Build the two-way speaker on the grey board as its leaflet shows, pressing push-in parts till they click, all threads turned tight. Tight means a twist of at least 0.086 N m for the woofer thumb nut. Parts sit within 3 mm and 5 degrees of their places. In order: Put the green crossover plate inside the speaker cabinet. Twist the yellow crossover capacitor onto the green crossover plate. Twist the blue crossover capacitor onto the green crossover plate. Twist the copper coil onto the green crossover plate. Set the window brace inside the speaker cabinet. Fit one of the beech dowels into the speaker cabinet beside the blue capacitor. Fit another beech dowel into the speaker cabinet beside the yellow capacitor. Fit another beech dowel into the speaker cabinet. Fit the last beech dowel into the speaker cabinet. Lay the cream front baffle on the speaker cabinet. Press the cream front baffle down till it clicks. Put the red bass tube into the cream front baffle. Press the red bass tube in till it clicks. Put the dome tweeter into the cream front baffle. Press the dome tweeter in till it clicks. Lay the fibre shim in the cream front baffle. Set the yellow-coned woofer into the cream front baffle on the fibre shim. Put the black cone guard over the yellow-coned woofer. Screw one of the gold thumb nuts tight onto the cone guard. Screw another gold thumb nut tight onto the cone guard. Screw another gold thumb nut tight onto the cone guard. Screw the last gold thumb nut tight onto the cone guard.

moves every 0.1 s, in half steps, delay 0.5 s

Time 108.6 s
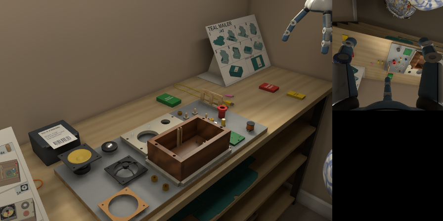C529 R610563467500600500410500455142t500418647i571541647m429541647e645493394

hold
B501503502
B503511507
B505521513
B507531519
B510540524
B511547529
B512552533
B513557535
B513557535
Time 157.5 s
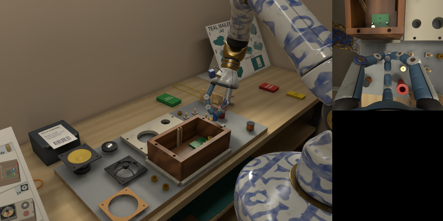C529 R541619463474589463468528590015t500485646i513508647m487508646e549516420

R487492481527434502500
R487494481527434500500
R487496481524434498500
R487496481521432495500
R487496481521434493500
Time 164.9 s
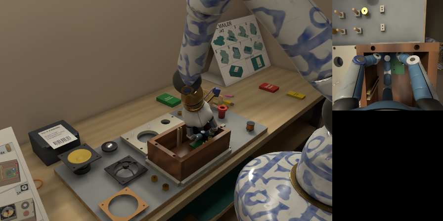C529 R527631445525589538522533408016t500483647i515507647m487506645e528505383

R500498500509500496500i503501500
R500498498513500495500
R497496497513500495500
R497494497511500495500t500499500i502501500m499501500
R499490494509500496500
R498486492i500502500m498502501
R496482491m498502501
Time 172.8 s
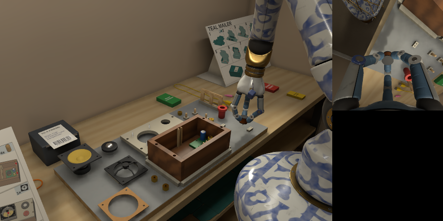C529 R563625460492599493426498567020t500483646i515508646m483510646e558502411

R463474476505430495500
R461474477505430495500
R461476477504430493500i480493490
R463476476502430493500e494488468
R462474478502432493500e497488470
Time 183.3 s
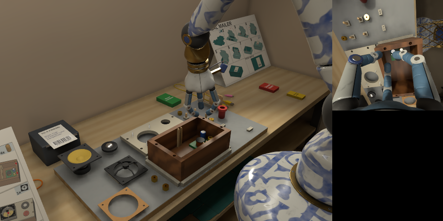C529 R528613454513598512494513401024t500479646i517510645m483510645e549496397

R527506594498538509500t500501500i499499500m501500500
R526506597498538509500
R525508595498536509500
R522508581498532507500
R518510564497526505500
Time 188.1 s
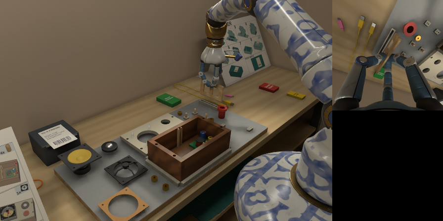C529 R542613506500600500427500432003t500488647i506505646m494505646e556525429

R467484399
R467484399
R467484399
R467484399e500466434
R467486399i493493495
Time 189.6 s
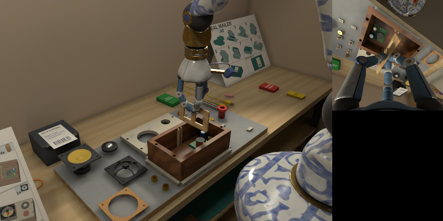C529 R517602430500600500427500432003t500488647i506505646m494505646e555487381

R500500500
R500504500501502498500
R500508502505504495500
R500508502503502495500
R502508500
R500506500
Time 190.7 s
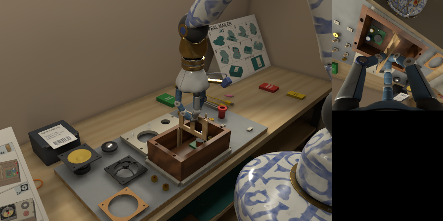C529 R517607430503600502426503433003t500488647i506505646m494505646e552489382

hold
R500512500
R500526500
R500534500
R502536500
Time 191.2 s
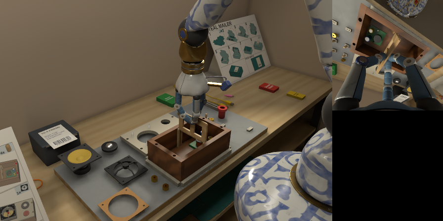C529 R517609430503600502426503433003t500488647i506505646m494505646e551490383

R502536500
R500534500
R500530500
R500526500
R500518500
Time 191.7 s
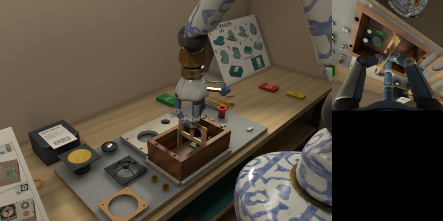C529 R517615430503600501426503433003t500488647i506505646m494505646e548492386

R500512500
hold
hold
hold
Rt500508496i496494497m506495496
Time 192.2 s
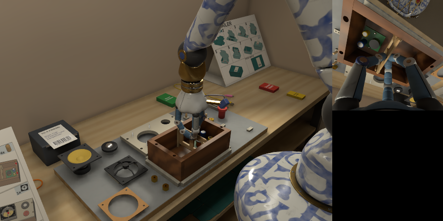C529 R517623430503600501426503433003t500488647i506505646m494505646e544496390

Rt500503499i499498499m502498499
Rt500499500i501500500m499500500
Rt500499500i501501500m499501500
Rt500498500i502501500m498501500
Rt500498500i502501500m498501500
Rt500495500i507503500m494503500
Rt500494499i509504500m492503500
Rt500496499
Rm495502501
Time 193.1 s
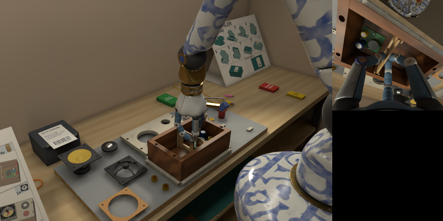C529 R517624430503600502426503433008t500485647i508506647m492507646e544496390

Rm497501501
Ri501500500
hold
hold
R500492500
R500480502
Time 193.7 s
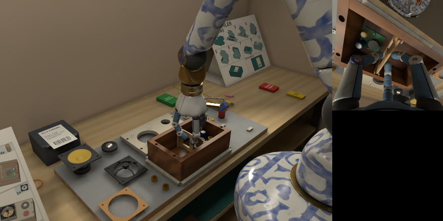C529 R517624430503600502426503433023t500480646i517510647m484510646e544496390

R501458504
R503440514500502500500m500499500
R510454543500506500500t500503499i496497498m505497498
R516478574500508502500t500501500i499499500m501499500
R518494590499508502500t500501500i497498499m503498499e495520540
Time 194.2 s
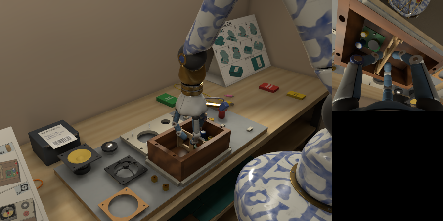C529 R517623430503600502426503433024t500480646i517510647m483510647e545495389

R519496592499508502500t500504499i494497498m506497498
R518496590500508502500t500499500i500500501m501500500
R520498592500510502500t500503499i497498499m503498499
R520500590500510502500t500500501i502501501m497502501
R517506586500508502500t500501500i498499499m501499500
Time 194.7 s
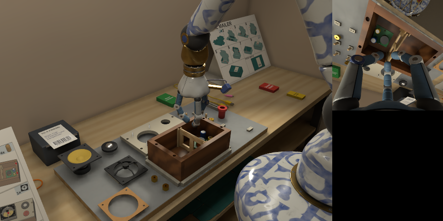C529 R519613441502600501423502436020t500481646i516509646m485508646e549494392

R515532570500506502500t500499501i501501501m498501501
R512560550500506502500t500501500i499500500m501499500
R504568526t500504499i495497498m505497498
R502562508t500500501i501500500m499500500
R500546498t500503499i497498499m503498499
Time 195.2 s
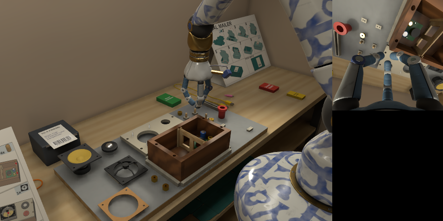C529 R525612466500600500418500443015t500483646i513507645m488507645e548503407

R500530498t500499501i503502502m497502502
R500516500
hold
hold
hold
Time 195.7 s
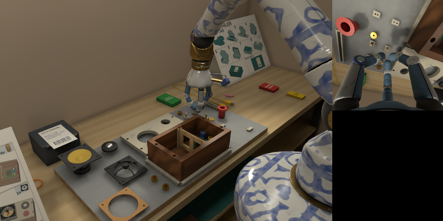C529 R527627476500600500416499445011t500485646i511506645m489506645e546514417

R500510500
R500520500
R500522500
R500518500
R501510498
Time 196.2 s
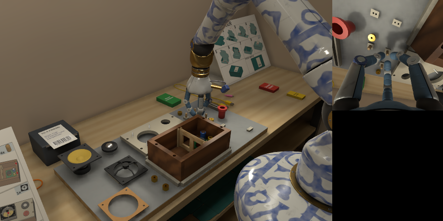C529 R527631476499600500416500445015t500484647i513508646m487507647e546515417

hold
R500500500
Rt500503500i498499500m502499500
Rt500505500i496497500m504497500
Rt500505500
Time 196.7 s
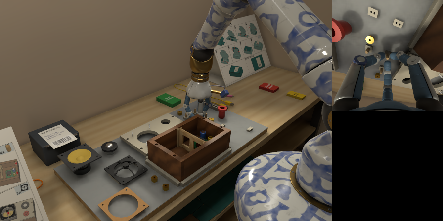C529 R527635476499600500416500445015t500484647i513508647m487507647e546517419

Rt500505500i496497500m505497500
Rt500505500i495498500m505498500
Rt500501499i498499499m502499499
R500500500500500498500t500504497i494497496m506496496
Rt500507495i490494493m510494493
hold
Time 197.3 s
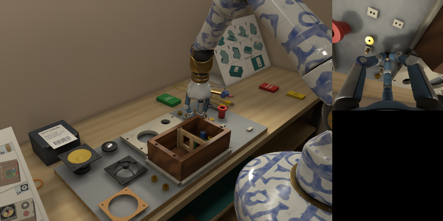C529 R527635476499600500416500445007t500489647i510506647m490505647e546517419

hold
Ri491495495
hold
hold
R500492500
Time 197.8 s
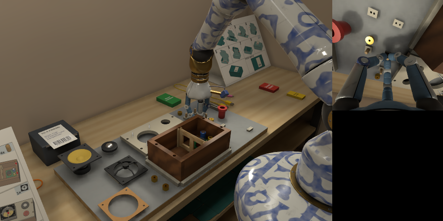C529 R527635476500600500416500445004t500490646i509505646m492504647e545517419

R500482500
R500458500e502476481
R501436496e505464472
R503424477e510450458
R504428456
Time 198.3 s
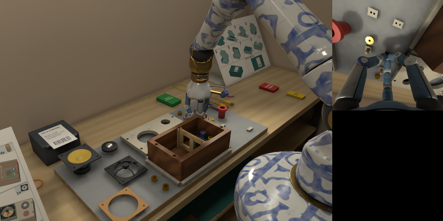C529 R527635476500600500416500445003t500491646i509505646m492504646e545517419

R506442433
R507458418
R508470422
R505482437
R503502462
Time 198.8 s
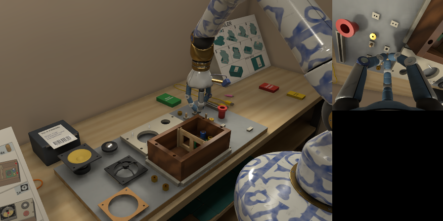C529 R527621472500600500416500445003t500491646i509505646m492504646e548506410

R501516487
R500514498
R500506500
hold
hold
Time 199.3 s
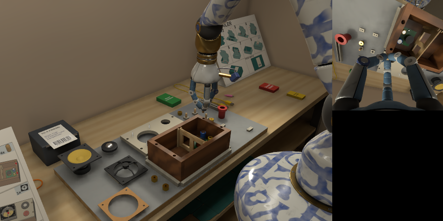C529 R529612454500600501416500445003t500491646i509505646m492504646e552495397

R500502502499500502500
R502504501495500505500
R502506501493500506500
R500506502
R500504500
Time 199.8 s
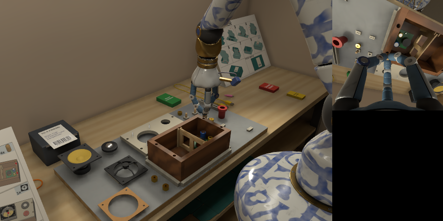C529 R529614453500600500416500445003t500491646i509505646m492504646e551496398

R500502498
R500502500
R500504500
R500504500
R500504500
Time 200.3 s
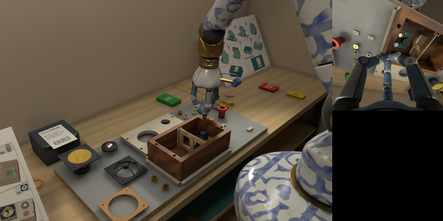C529 R529616453497600496416496445003t500491646i509505646m492504646e552497401

R500504500
R500506500
R500508500
R500510500
R502508500
